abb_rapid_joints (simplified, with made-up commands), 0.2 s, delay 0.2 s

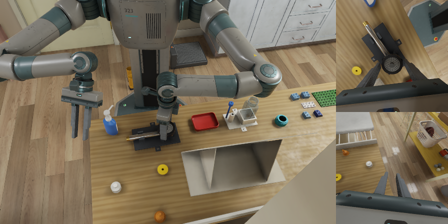R joints 81 41 -77 131 -129 104 92, 609 -200 160, 60 -13 -79, -21 -98 0, 29. L joints 82 32 -87 120 -96 93 -15, 499 106 56, 0 0 -100, -98 21 0, 84. Torso joints 637. Camera 1078 101 933, -60 1 -80, -1 100 2
T_ROB_R: MoveAbsJ [81.5,41.4,-77.0,131.1,-128.9,104.2,92.5], v10, fine, tool0;
T_ROB_R: g_MoveTo 29.1;
T_ROB_L: MoveAbsJ [82.3,32.2,-86.5,120.0,-96.4,92.8,-14.6], v10, fine, tool0;
T_ROB_L: g_MoveTo 84.2;
Set_torso [637.4];

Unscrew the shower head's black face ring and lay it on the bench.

T_ROB_L: MoveAbsJ [84.0,32.4,-88.6,120.1,-95.7,90.9,-64.3], v50, fine, tool0;
